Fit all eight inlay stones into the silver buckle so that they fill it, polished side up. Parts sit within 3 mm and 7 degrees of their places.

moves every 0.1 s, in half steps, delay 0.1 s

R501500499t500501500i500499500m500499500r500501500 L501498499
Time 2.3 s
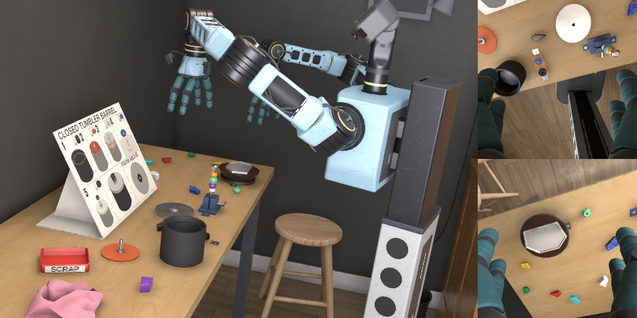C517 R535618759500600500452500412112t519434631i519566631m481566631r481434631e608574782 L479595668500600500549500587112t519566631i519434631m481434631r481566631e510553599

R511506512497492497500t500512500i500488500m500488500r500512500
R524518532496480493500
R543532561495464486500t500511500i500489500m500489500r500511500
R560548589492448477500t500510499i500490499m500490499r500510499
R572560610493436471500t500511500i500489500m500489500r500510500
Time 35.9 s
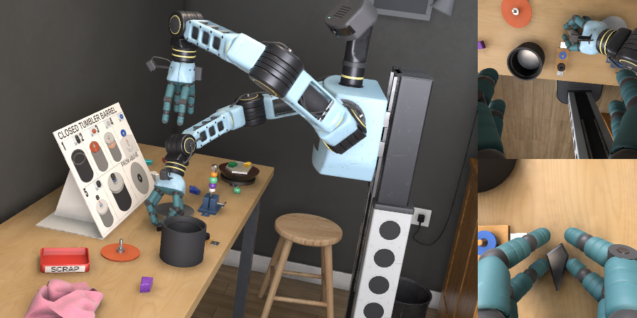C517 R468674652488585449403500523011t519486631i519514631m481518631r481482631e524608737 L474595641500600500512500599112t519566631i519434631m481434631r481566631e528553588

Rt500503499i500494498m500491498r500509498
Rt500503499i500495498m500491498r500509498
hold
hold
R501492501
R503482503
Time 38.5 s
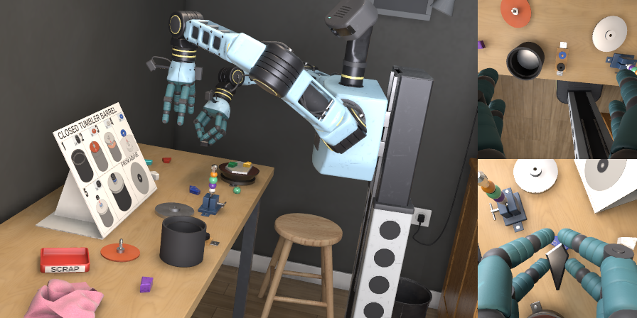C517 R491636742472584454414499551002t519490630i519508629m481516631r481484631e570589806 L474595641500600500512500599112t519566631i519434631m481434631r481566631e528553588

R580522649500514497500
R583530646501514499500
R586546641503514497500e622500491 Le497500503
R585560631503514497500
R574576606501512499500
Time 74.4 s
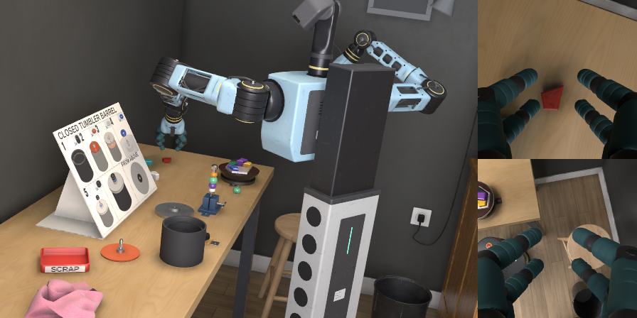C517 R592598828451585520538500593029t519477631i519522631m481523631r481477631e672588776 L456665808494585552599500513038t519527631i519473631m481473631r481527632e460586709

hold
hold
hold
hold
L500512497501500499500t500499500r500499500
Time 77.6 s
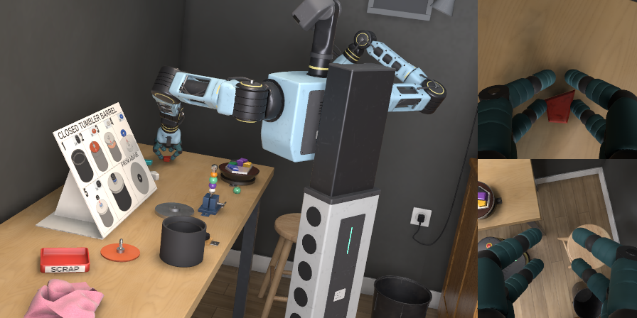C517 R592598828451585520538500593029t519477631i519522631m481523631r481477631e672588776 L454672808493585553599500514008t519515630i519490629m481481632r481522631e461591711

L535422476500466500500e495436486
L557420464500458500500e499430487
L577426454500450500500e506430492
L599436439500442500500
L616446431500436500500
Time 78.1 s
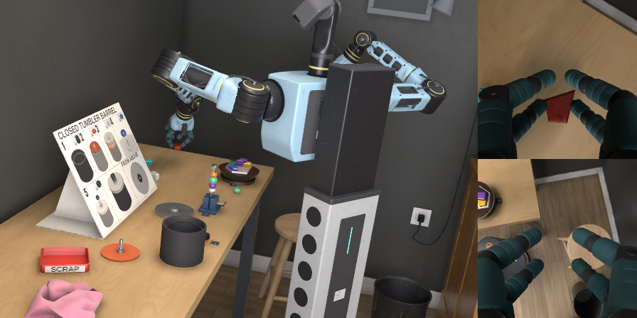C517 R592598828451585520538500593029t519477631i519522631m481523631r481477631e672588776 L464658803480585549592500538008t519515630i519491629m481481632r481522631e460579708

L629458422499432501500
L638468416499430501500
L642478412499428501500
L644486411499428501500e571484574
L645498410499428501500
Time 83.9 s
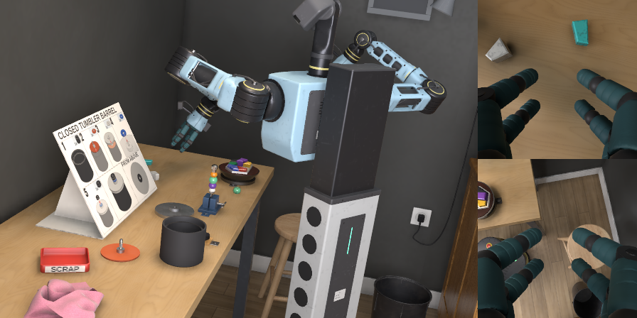C517 R592598828451585520538500593029t519477631i519522631m481523631r481477631e672588776 L463656784448585496494501600037t519527631i519473631m481473631r481527631e469578720

L366538534503486503500
L386542529503488503500
L418542521503492503500
L449540512
L474528505
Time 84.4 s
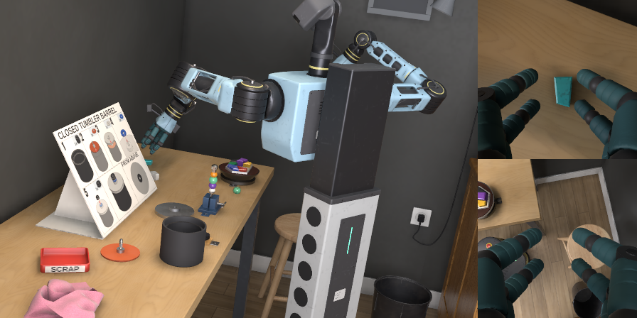C517 R592598828451585520538500593029t519477631i519522631m481523631r481477631e672588776 L438664790448585490483501599037t519527631i519473631m481473631r481527631e472590724

L490516501
hold
hold
hold
hold
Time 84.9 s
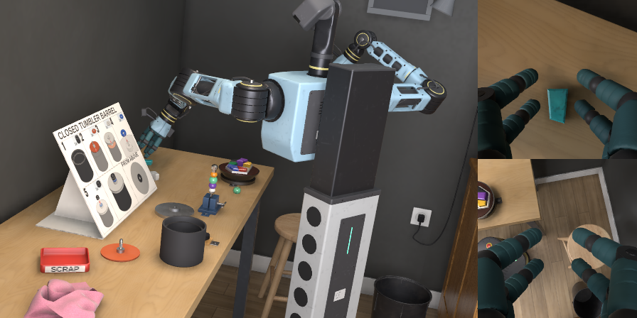C517 R592598828451585520538500593029t519477631i519522631m481523631r481477631e672588776 L435668791448585491483500599037t519527631i519473631m481473631r481527631e474594725

L500510497t500498499i500504499m500504499r500496499
L499520499t500495499i500507498m500507498r500493498
L499526499t500498500i500503500m500503500r500497500
L499526499t500496500i500506499m500506499r500494499
L501524499t500501501i500498501m500498501r500502501
L500520497
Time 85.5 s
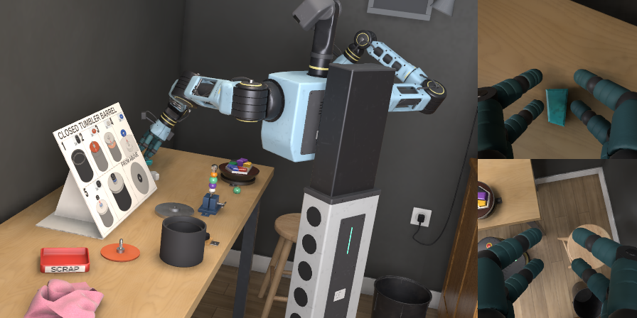C517 R592598828451585520538500593029t519477631i519522631m481523631r481477631e672588776 L434672792448585491483500599028t519523631i519479630m481479630r481522630e476597726

L500516497i500496501
L500510497
hold
Lm500499500
L500500497501500499500
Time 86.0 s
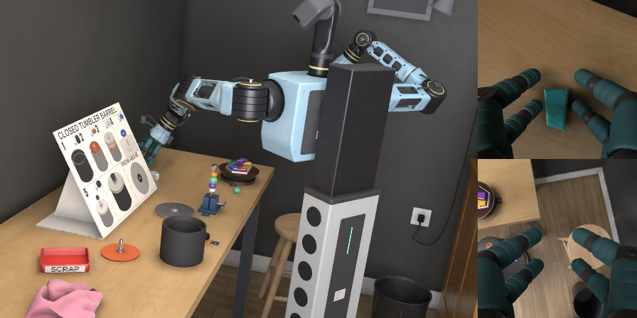C517 R592598828451585520538500593029t519477631i519522631m481523631r481477631e672588776 L434674792448585491483500599032t519524631i519476631m481476631r481524631e477598727

hold
hold
hold
L500498494t500495500i500510500m500510500r500490500
hold
Lt500495500i500505500m500505500r500495500
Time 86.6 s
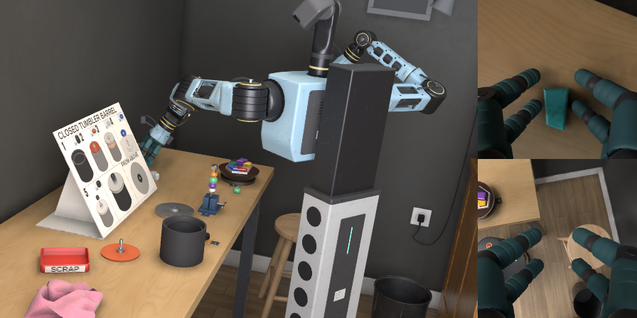C517 R592598828451585520538500593029t519477631i519522631m481523631r481477631e672588776 L435674792448585491483500599027t519522631i519479631m481479631r481521631e476598726

Lt500495500i500505500m500499500r500500499
Lt500495500m500499500r500500499
Lt500497499i500506498m500507498r500493498
Lt500498499i500506498m500509498r500491498
Lt500497499i500507498m500511498r500490498
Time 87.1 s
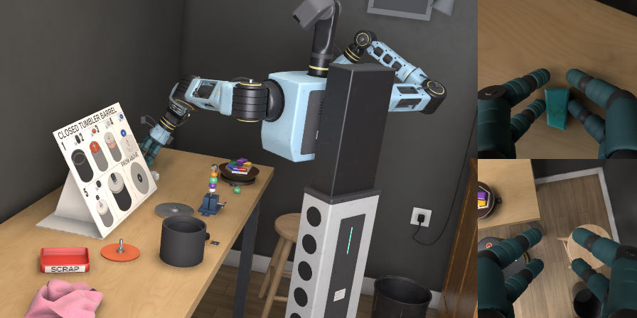C517 R592598828451585520538500593029t519477631i519522631m481523631r481477631e672588776 L435674791448585491483500599014t519516631i519486631m481480631r481519631e476598726

Lt500498499
Li500503499m500509497
Lm500509497
L500494497
L502486496500502500500r500490497
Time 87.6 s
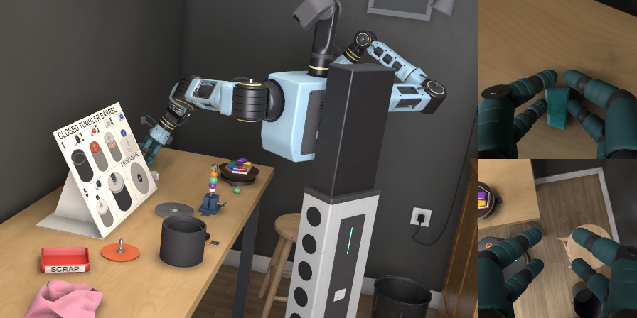C517 R592598828451585520538500593029t519477631i519522631m481523631r481477631e672588776 L435674791448585491483500599005t519513630i519492629m481482632r481518632e476598726

L507470496500508500500
L521456494500518500500
Re497500500 L551444491500536500500e458426466
L583438486500556500500
L617438479499574499500
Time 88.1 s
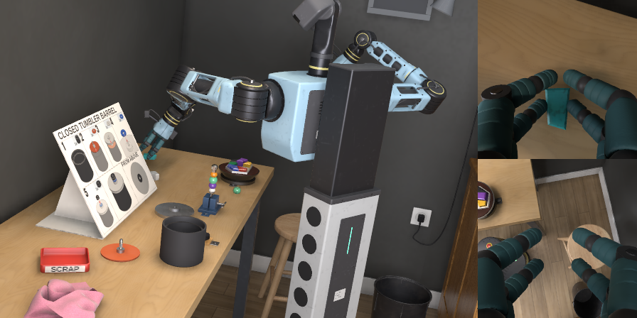C517 R592598828451585520538500593029t519477631i519522631m481523631r481477631e672588776 L441666791447585500500499600005t519513630i519492629m481482632r481518631e469588721

L645444475499588499500
L661452471499596499500
L668460470499598499500
L671468470499600499500
L674472470499598499500e499458479
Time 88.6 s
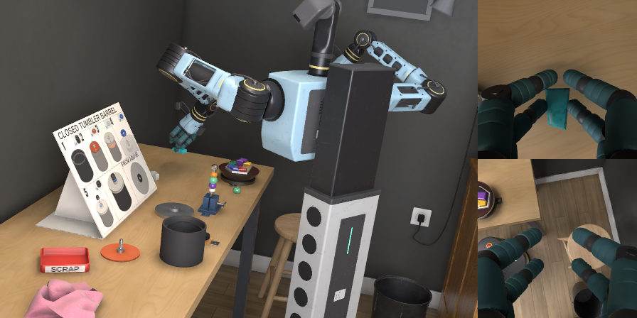C517 R592598828451585520538500593029t519477631i519522631m481523631r481477631e672588776 L471657788456584532558500581005t519513630i519492629m481482632r481518631e463573711

L674478470499598499500e506464489
L673482469499598499500
L673486469499598499500
L670490469499596499500
L657498470499590499500
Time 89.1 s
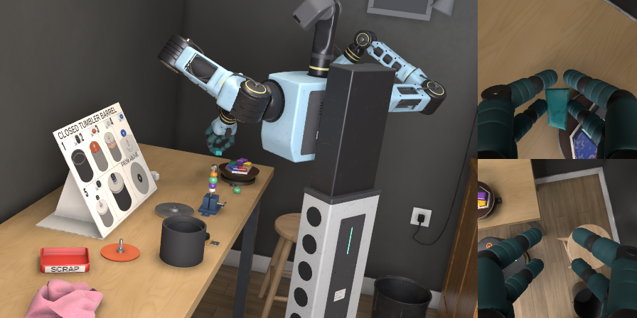C517 R592598828451585520538500593029t519477631i519522631m481523631r481477631e672589777 L502653784481584550594501535005t519513630i519492629m481482632r481518631e464568710

L637506472499578499500e522496526
L604516477500560497500e520504528
L573522485500540497500
L544518489500524497500
hold
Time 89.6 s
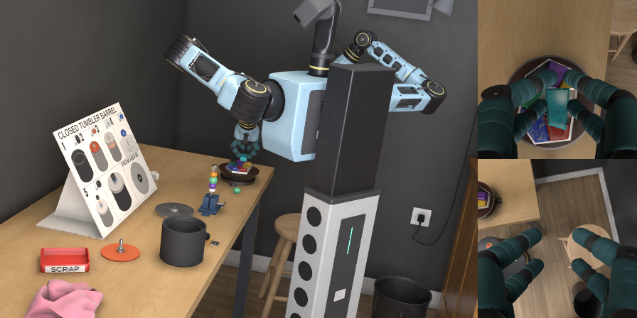C517 R592598828451585520538500593029t519477631i519522631m481523631r481477631e672589777 L525656780504585553600500492005t519513630i519492629m481482632r481518631e468568715

hold
L503500497500502500500
L500500497
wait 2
L499504496
L497508497
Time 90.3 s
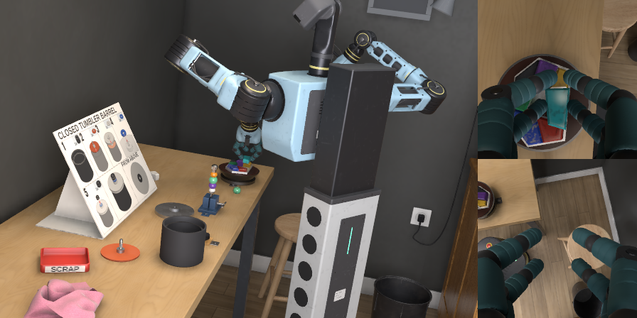C517 R592598828451585520538500593029t519477631i519522631m481523631r481477631e672589776 L527656779506585553599500488005t519513630i519492629m481482632r481518631e469569716

L497514497
L499520499
L500524497
L500524497
L500520497
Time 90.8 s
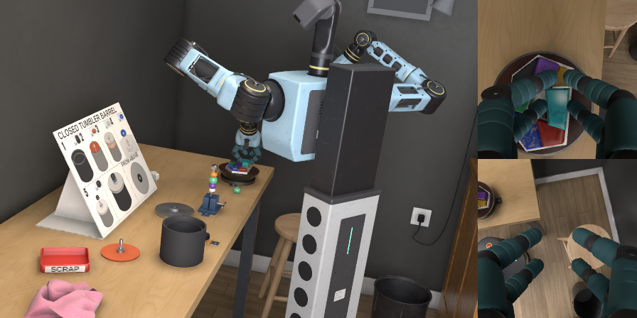C517 R592598828451585520538500593029t519477631i519522631m481523631r481477631e672589776 L527660779506585553599500488005t519513630i519492629m481482632r481518631e469571717

L500516497
L500512497
L500508497
hold
hold
